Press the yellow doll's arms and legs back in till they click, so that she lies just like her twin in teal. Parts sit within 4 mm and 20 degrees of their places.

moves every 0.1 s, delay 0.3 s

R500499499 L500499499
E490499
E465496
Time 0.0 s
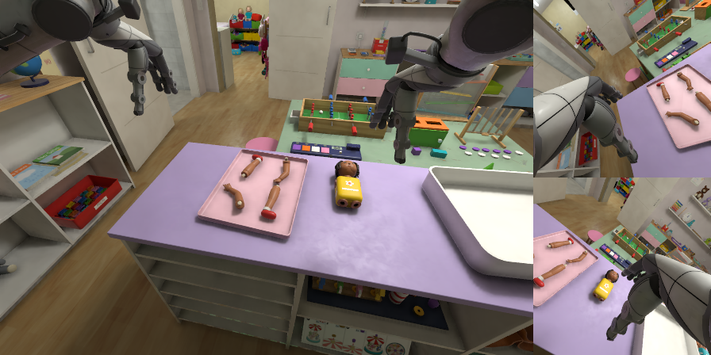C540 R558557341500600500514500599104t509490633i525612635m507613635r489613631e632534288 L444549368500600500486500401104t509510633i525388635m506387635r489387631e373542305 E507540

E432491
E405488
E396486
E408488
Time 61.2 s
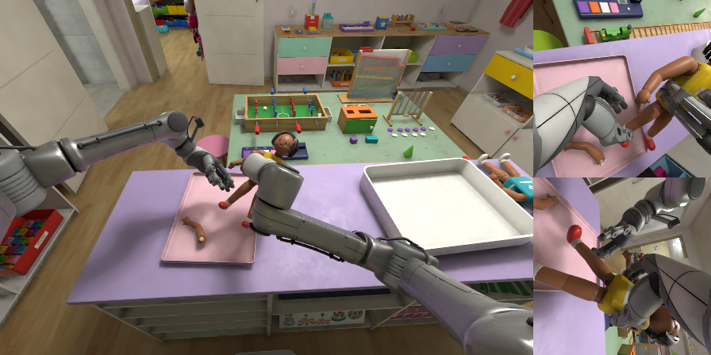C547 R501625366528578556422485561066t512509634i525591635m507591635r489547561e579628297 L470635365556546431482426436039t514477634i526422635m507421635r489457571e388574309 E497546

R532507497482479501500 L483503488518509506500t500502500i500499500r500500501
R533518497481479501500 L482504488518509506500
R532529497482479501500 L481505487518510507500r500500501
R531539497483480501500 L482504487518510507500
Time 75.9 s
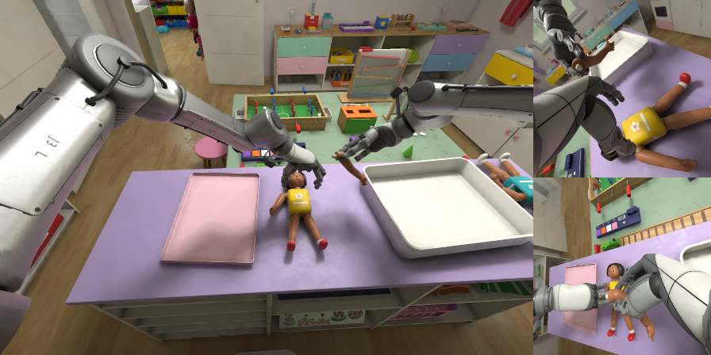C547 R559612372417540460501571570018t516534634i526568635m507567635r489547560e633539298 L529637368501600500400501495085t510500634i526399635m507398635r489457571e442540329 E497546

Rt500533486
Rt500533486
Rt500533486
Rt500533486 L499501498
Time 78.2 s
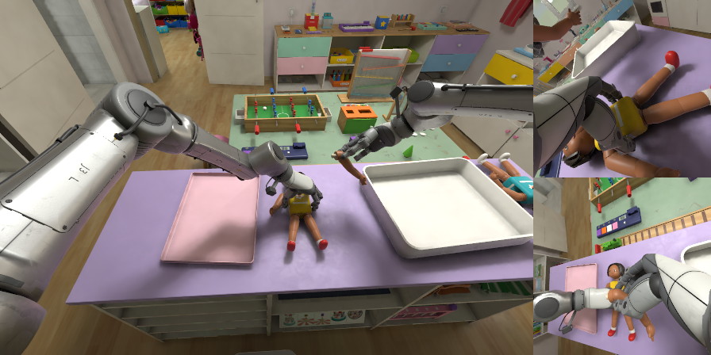C547 R558612372417540460500571570018t516534634i526568635m507567635r489547560e633539298 L530658363500600500400500497079t511496634i526402635m507401635r489457571e444557329 E497546

Rt499532486 Lt500500501m500505500
Rt499532487m499483492 Lt500499500i500501500m499500500
Rt499532487 Lt501487499i499508500m500505499r500500499
Rt499532487 Lt502471497i499514500m500511498r500500497
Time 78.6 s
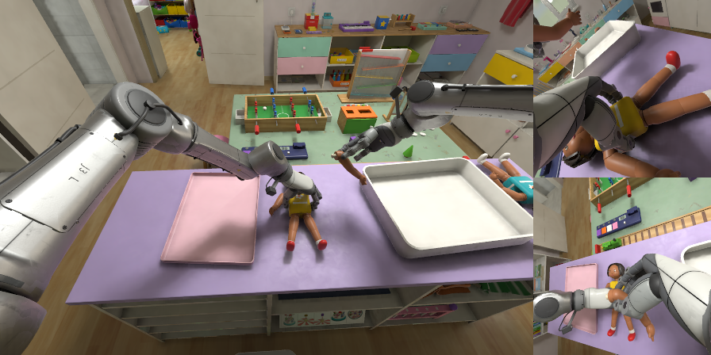C547 R558612372417540460500571570018t516534634i526568635m507567635r489547560e633539298 L530658363500600500400500497070t512492634i526407635m507407635r489457571e444557329 E497546

Rt499532486 Lt503461493i498520498m500518496
Rt499532486 Lt503463493r500500497
Rt499532486 Lt503462493i498521498m499519497r500500497
Rt498532487 Lt503463493r500500497
Rt498532487 Lt503463493r500500497
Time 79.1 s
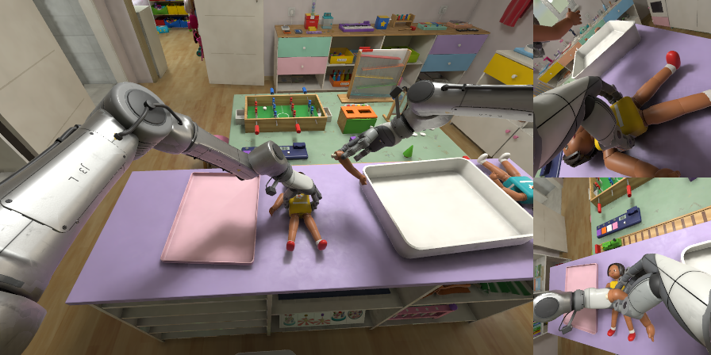C547 R558612372417540460500571570018t516534634i526568635m506567635r489547560e633539298 L530658363500600500400500497066t512490634i526408635m507408635r489457569e444557329 E497546

Rt498532487 Lt503462493r500499497
R498499498t498532487 Lt503462492r500499497
R495504498497501500500t498532487 L499496499t503462492r500499497
R491510498494503500500t498532486 L499492499501501500500t502462492
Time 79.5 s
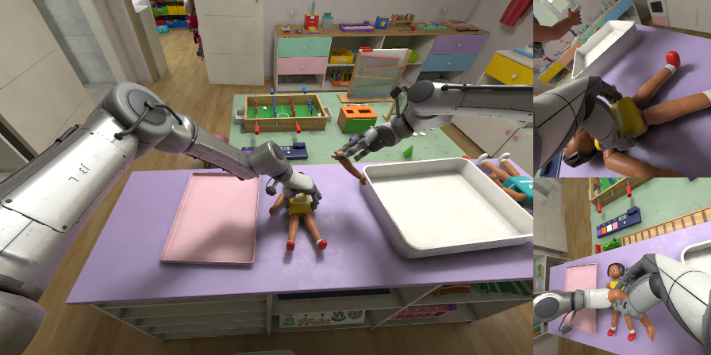C547 R558612372417540460500571570018t516534634i526568635m506567635r489547560e633539298 L530658363500600500400500497066t512490634i526408635m507408635r489456565e444557329 E497546

R485520498490506500500t498532486 L495485499501502499500t502462492r500499498
R479528498486509499500t498532487 L489480499502503499500t502463493
R474536497482511499500t498532487e477514526 L477476500505505499500t502463493r500498499
R471540496480512499500t498532487 L467474501507508499500t502463493
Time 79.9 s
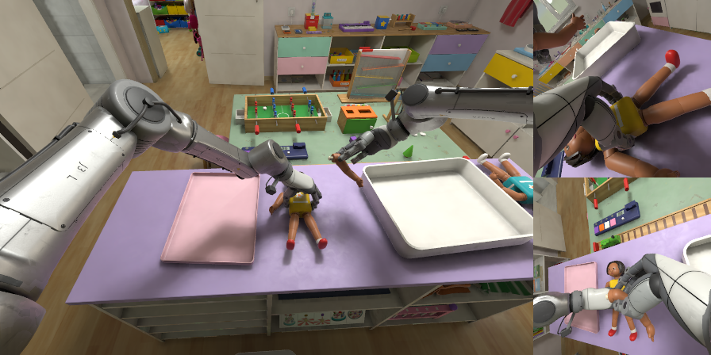C547 R556615372416537461502575566018t516534634i526568635m506567635r489547560e632539300 L530657362500600500400500498066t512490634i526408635m507408635r489455562e444556329 E497546

R470538497480511499500t498532486 L461475502508509498500t502462492
R470535497482510499500t498532486 L462478501508509498500t502462492
R472527498486508499500t498532487 L469484500506508499500t502462492
R475518499491506499500t498532487m499483491e483519513 L479489500504506500500t502462493
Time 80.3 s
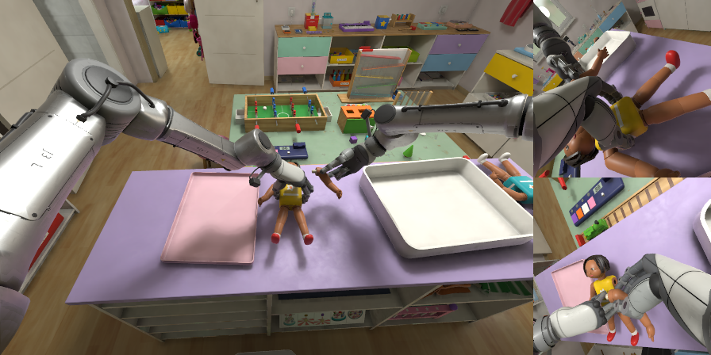C547 R545630372410527465511590542018t516534634i526568635m506567635r489547560e624545308 L520647363502600508400501507066t512490634i526408635m507408635r489453560e434548329 E497546

R481508500t498532487 L489494500t502463493
R487503500499501500500t497532487 Lt502463492
R493499500t497532487 Lt502462492
R497498499t497532487m500484492 Lt502462492
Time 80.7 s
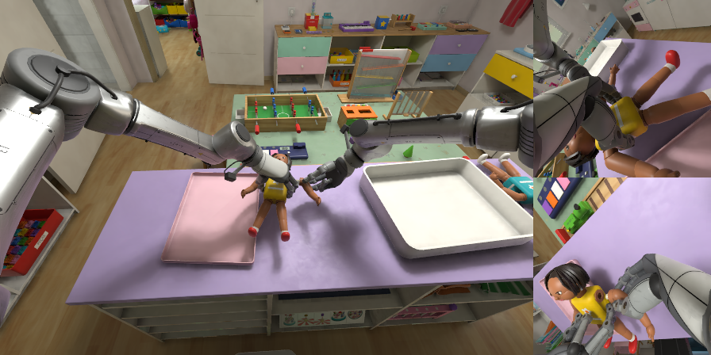C547 R534641372407522470515596524018t516534634i526568635m506567635r489547560e616553316 L509642365505599516401502516066t512490634i526408635m507408635r489453560e421544326 E497546

Rt497532487 Lt502462492
Rt497532487 Lt501462492
Rt497532487 Lt501463492
Rt497532487 Lt501463492
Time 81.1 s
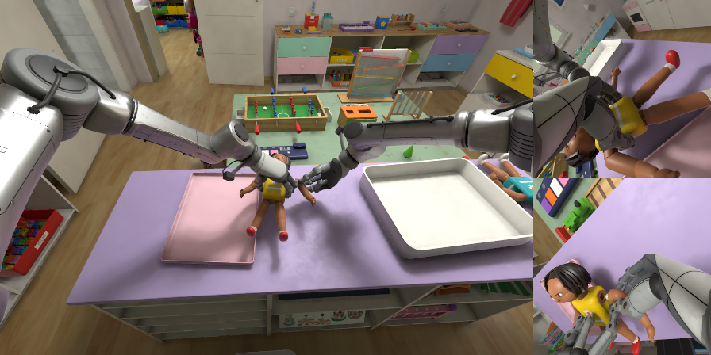C547 R531641372407522470515596523018t516533634i526568635m506567635r489547560e614555317 L509642365504599516401502517066t512490634i526408635m507408635r489453560e421544326 E497546

R500499499t497532487 Lt501462492
Rt497532487 Lt501462493
Rt497532487 Lt501462493
Rt497532487 Lt501462493
Rt497532487 Lt501462493
Rt496532487 Lt501462492
R498499499500501500500t496532487 Lt501462492i499520498
R495499499500502499500t496532487 Lt501462492
R492499499500502499500t496532487 Lt501462493
R490499499t496532487 Lt501462493
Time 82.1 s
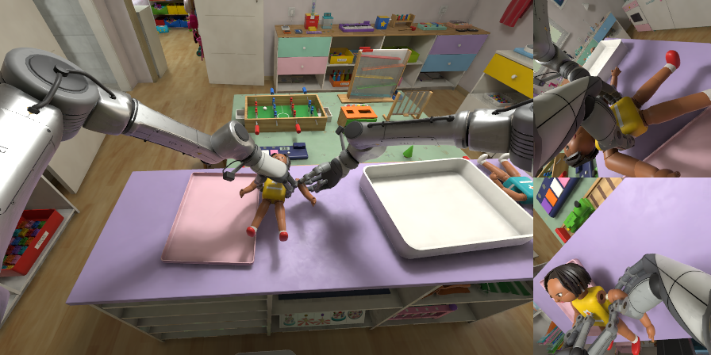C547 R532641372407522471515596523018t516533634i526568635m506567635r489547560e614554317 L509642365504599516401502517066t512490634i526408635m507408635r489453560e421544326 E497546

R490499499t496532487 Lt501462492
R491499500t496532487 Lt501462492
R491499501t496532487 L500498498t501462492
R492499501500499500500t496532487 L501498498t501462492
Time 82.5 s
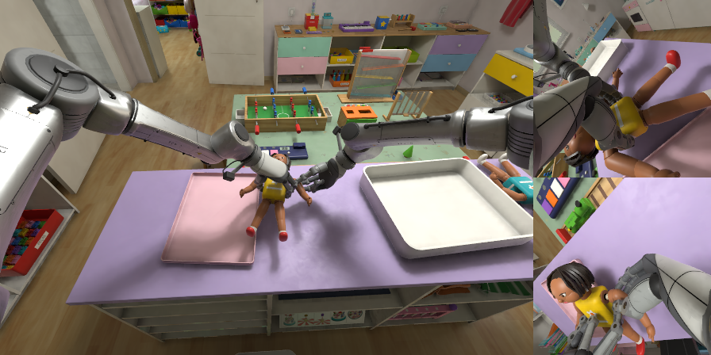C547 R529641373406522473516596523018t516533634i526568635m506567635r489547560e613554318 L509642365504599516401502517066t512490634i526408635m507408635r489453560e421544326 E497546

R493498501500498500500t496532487 L502498498t501462492
R493498500500497499500t496532487 L503498498t501462492m500517496
R492498500500497499500t496532487 L504498498t501461493
R491499500500497500500t496532487 L505498497t501460493i499517498m500515497
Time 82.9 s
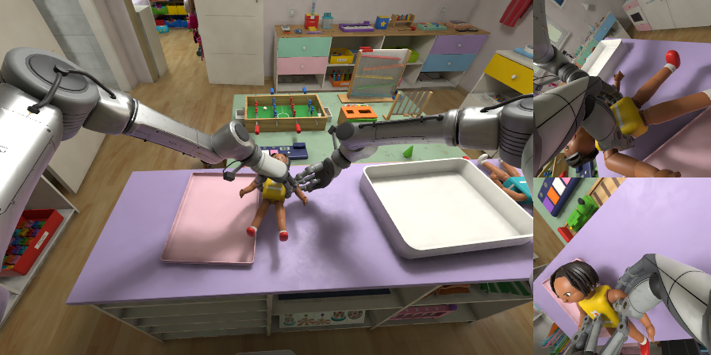C547 R526641373407522472516596523018t516533634i526568635m506567635r489547560e611554319 L509642365504599516401502516066t512491634i526409635m507409636r489453560e421544326 E497546

R490499500500496500500t495532487 L506498497t501459493m500513497
R489498500500496500500t495532487 L507497497t501458492i499514498
R489498500500497500500t495532487 L507497497t502457493m500510498
Rt504534486i497482494m500485493 Lt504456493i499515498m499513497
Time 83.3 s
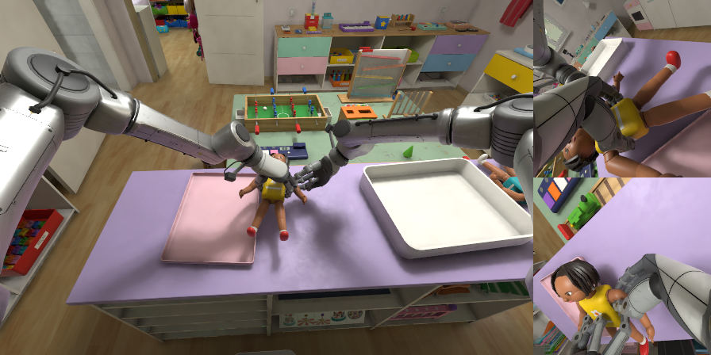C547 R525641374408523468516596523018t516533634i526568635m506567635r489547560e609555321 L509642365504599516401502515066t511495634i526413635m507412635r489453560e421544326 E497546

R491498496501500500500t504534485 L505497496t504456493
R495498495501503501500t504534485 L503497497t504456493m500512497
R499499494500505501500t504534486 L500497498t504455493
R502499494500505501500t504534486 L498497499t504456493
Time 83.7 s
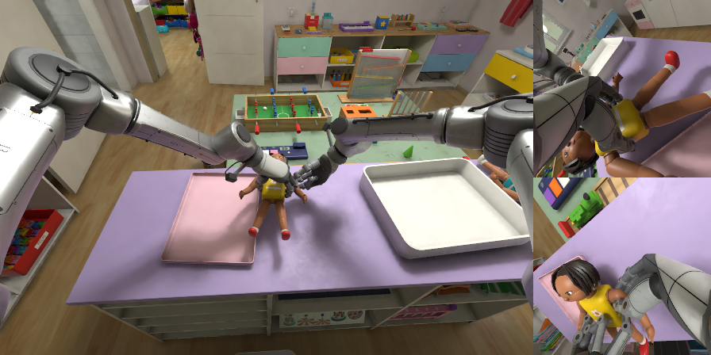C547 R524641375409524465516596524018t516534634i525569636m506567635r489547560e607556321 L510642365504599516401502514066t511497634i525414635m506415635r489453560e422543326 E497546

R503499495500504501500t504534486 L497497499t504456493
R503499496500503500500t504534486 L497498499t503459493i499517497m499515496
R503499497t504534485 L497499499t503461493i498519497m499517496
Rt504534485 Lt503462493i498520497
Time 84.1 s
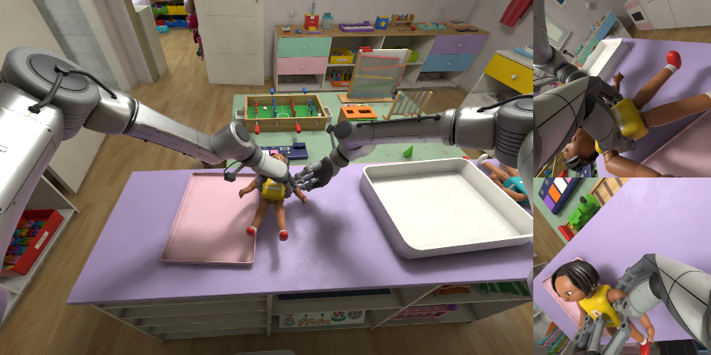C547 R525641374407523471516596523018t516534634i525568636m507567635r489547560e610555320 L509642364504599516401502516066t511494634i526412635m507412635r489453560e421543326 E497546

Rt504533485m499484492 Lt503463493i498521497m499519495
Rt504533485 Lt503463493
Rt504533485 Lt503463493
Rt502519494i499490497m500491496 Lt503463493
Rt500502500i500499500m500499500 Lt503463493
Rt500499500i500501500m500501500 Lt503463493
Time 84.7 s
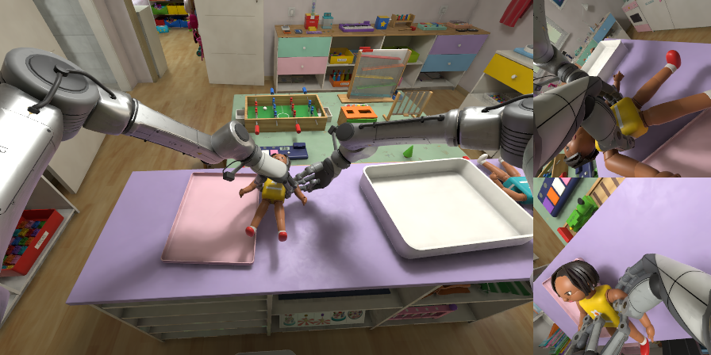C547 R526641373407523473517596523018t516534634i525568636m506567635r489547560e611554319 L509642364504599516401502517066t512492634i526410635m507410635r489453560e421544326 E497546

L498498500t503463493
Rt500500499i500501499m500501499 Lt503463493
Ri500501500 Lt504462494
Rt499496500i499505500m500504500 Lt504462494
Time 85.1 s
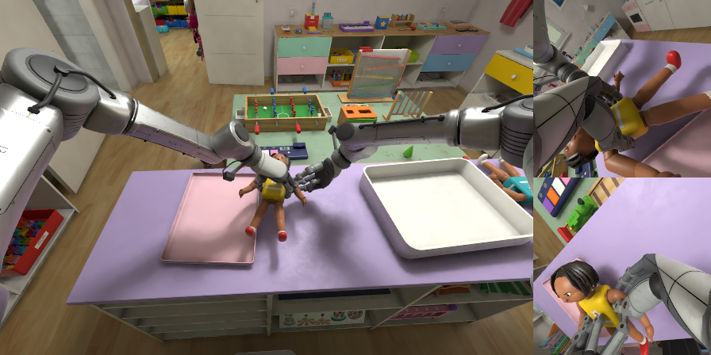C547 R526641373407523473517596523021t515532634i525570636m507569636r489547560e611554319 L509642364504599516401502517066t512492634i526410635m507410635r489453560e421544326 E497546

Rt499493500i500506500m500506500r500498505 Lt504462494
Rt499494500i500504499r500497507 Lt504462494
Rt500497500i501501500r500497507 Lt504462494m499518496
R500499499t500499500i501501500m500502500r500499506 Lt504462494
R503498500t499497500i500504500m500504500r500499504 Lt504462494
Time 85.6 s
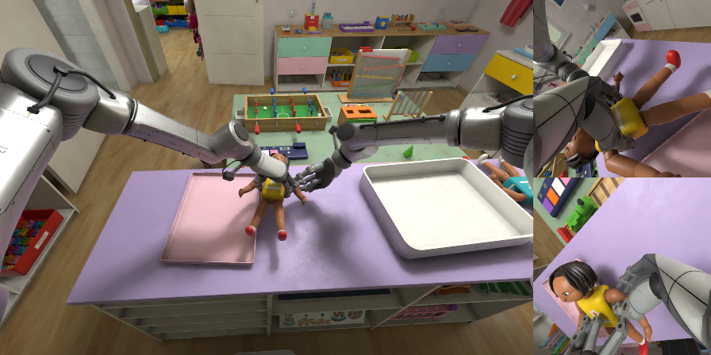C547 R526641373407523473517596523029t515528634i525574636m507573635r489547561e611554319 L508642365504599516401502517066t512493634i526411635m507410635r489453560e420544326 E497546

R507497501r500500503 Lt504462494
R511496502 Lt504462494
R514495502r500500501 L503500498500499500500t504462494
R516492503 L509503498499497500500t504462494
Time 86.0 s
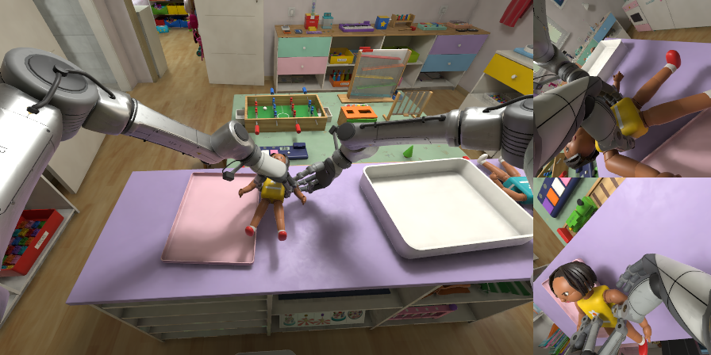C547 R527641373407523473517596523036t514525634i526577635m507577635r489544570e612554319 L508642365504599516401502517066t512493634i526411635m507411635r489453560e420544326 E497546

R517488504t499497500i500503500m500503500e505498497 L520508497497494500500t505462494
R517483505t499493500i500506500m500507500e504494497 L532513496494491501500t505462494
R515477504t498490500i500509500m500510500e505491496 L539517496493489501500t505462494
R515472503t498489500i500511500m500511500e506486494 L539519496494488501500t505462494
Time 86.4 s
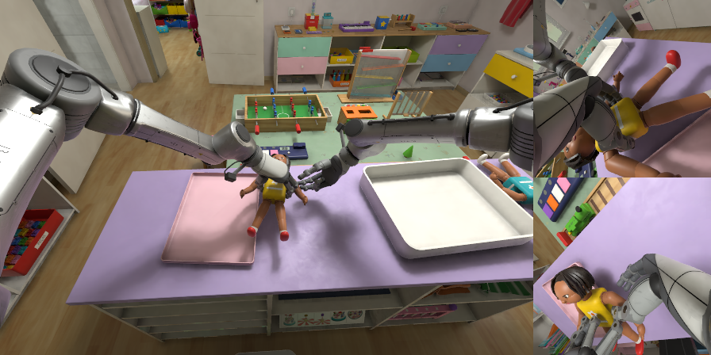C547 R533639375407523473517596523041t514522634i525580635m507579635r489543571e614554317 L510642364504599515401502515066t512493634i526411635m507411635r489453560e422544327 E497546

R513469502t499492500m500508500 L531519496495490501500t505462494
R513466503t499495500 L519516497497494500500t505462494
R512468503 L509515498499497500500t505462494
R511470503 L502511499t505462494
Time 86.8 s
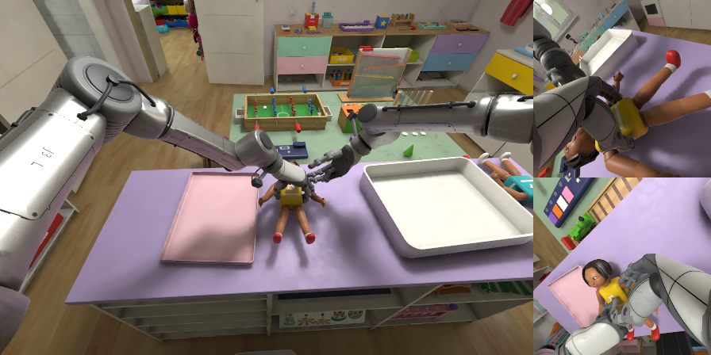C547 R540630377406523473517596523059t512513634i525589635m507589635r489543571e617548314 L525649363501600506400501500066t512493634i526411635m507411635r489453560e437548329 E497546

R509475502 L500508499t505462494
R507481501 L499506499t505462494
R503489500 Lt505462494
R501495499 L499500499t505462494
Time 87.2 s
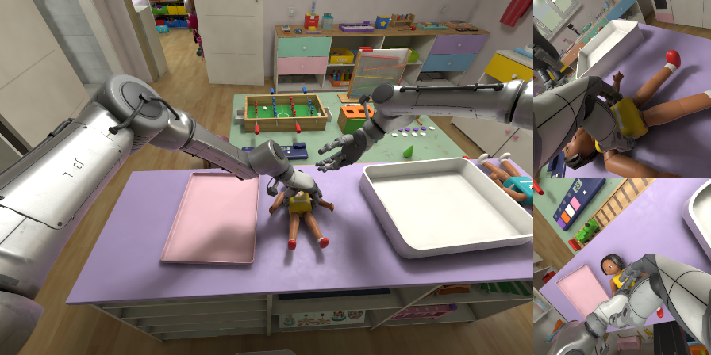C547 R545618378406523473517596523069t512508634i525593635m507593635r489543571e621542311 L530657362500600503400500494066t512493634i526411635m507411635r489453560e444554329 E497546

Lt505461494
Lt505461494
Lt505462494
Lt505461494
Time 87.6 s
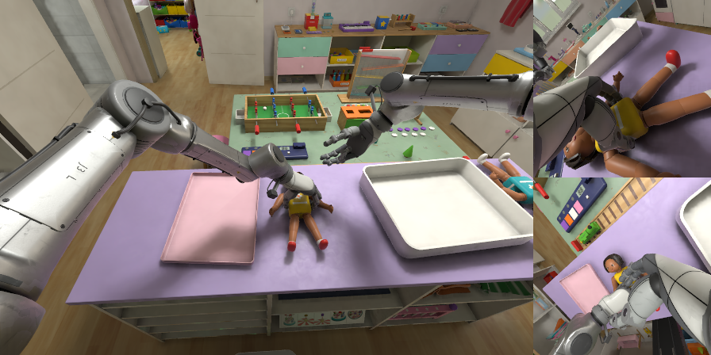C547 R548613379407523473517596523069t512508634i525593635m507593635r489543571e622540310 L530659362500600503400500494066t512493634i526411635m507411635r489453560e444556329 E497546

Lt504469496i498516498m499515497
L499500499500500499500t501488500i499506500m499506499
Lt500501500i500499500m500499500
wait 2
Lt500500499i500499500m500499500
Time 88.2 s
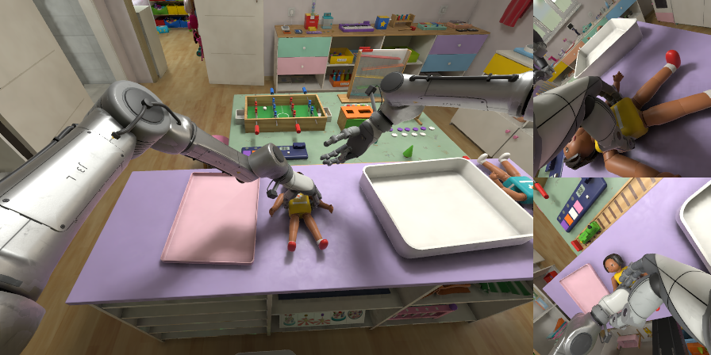C547 R548613379407523473517596523069t512508634i525593635m507593635r489543571e622540310 L530659362500600503400500494067t511494634i525411635m507410635r489453560e444556329 E497546

Lt500502500i500498500m500498500
Lt499505500i500494500m500493500r500501503
Lt499503500i500494500r500502506
Lt500499500i500496500m500496500r500503507
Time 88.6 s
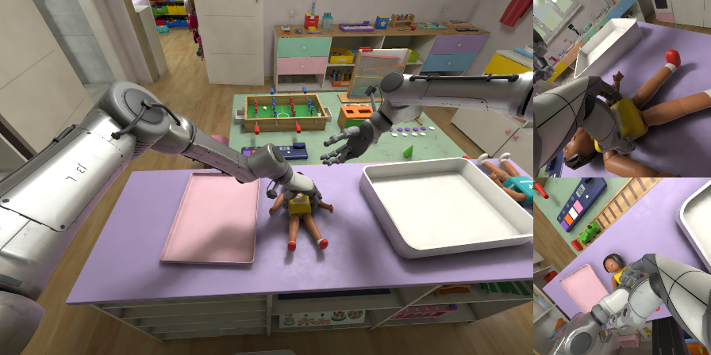C547 R548613379407523473517596523069t512508634i525593635m507593635r489543571e622540310 L530659362500600503400501494071t511495633i526408635m507408635r489453560e443556329 E497546

Rt500499500i500501500m500501500 Lt500499500i500497500m500498500r500502507
Rt499496500i500505500m500504500 L499495498t500502500i500496500m500496500r500501505
Rt499493500i500508500m500508500 L499490497i500496500
Rt499491500i500509500m500509500 L499481497t500502500r500500502
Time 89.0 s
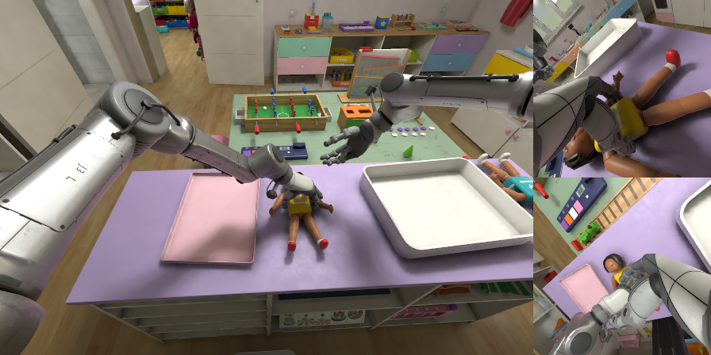C547 R548613379407523473517596523069t512508634i525593635m507593635r489543571e622540310 L530659362500600503400501494079t511498633i526403635m507402635r489456567e443556329 E497546

L498472497
L493463497499500500500
L486457497
L480455497t499503500i500496500m499496500
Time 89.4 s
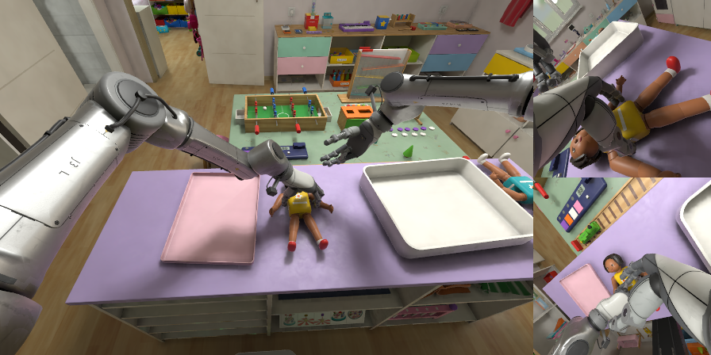C547 R548613379407523473517596523085t510500634i525602635m507602635r489543571e622540310 L530653362501600503400501494085t510500633i526399635m507399635r489456571e443553329 E497546

L476457497t499506500i500493500m499493500
L479466497t499506500
L485477497m500496500
L492488498
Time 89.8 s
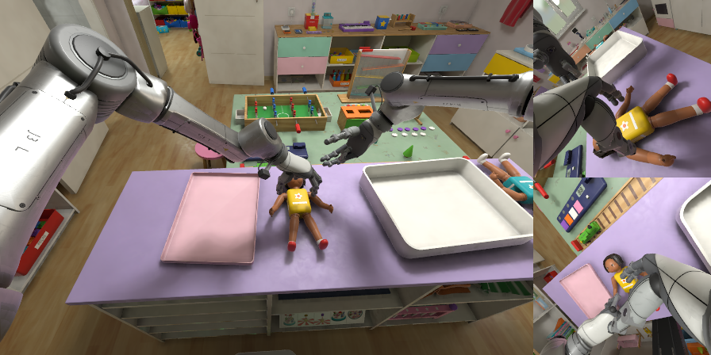C547 R548613379407523473517596523089t510498634i525603635m507603635r489543571e622540310 L524636361501600503400501494089t510502633i526396635m507396635r489456571e437537328 E497546

hold
hold
hold
hold
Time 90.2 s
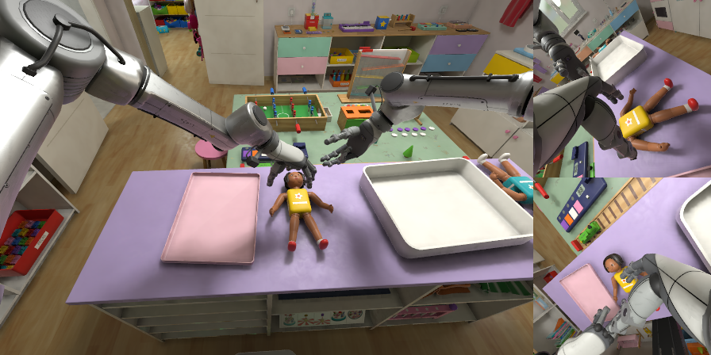C547 R548613379407523473517596523089t510498634i525603635m507603635r489543571e622540310 L519628360501600502400501494099t509507633i526392635m507391635r489456571e431528326 E497546

hold
hold
hold
hold
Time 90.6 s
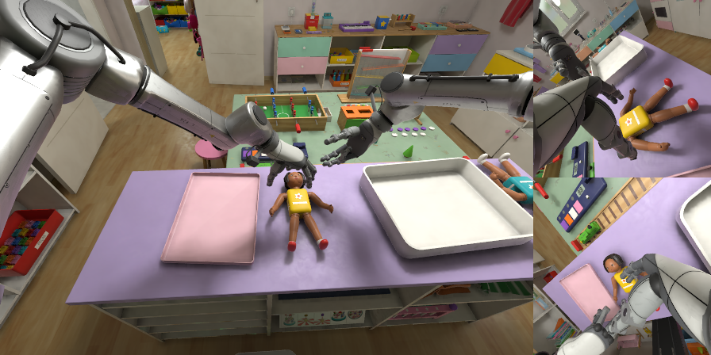C547 R548613379407523473517596523089t510498634i525603635m507603635r489543571e622540310 L519628360500600502400501494099t509507633i526392635m507391635r489456571e431528326 E497546

hold
hold
hold
hold
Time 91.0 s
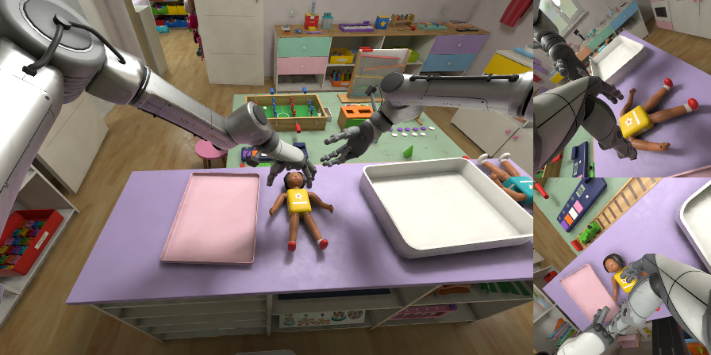C547 R548613379407523473517596523089t510498634i525603635m507603635r489543571e622540310 L519628360500600502400501494099t509507633i526392635m507391635r489456571e431528326 E497546

done
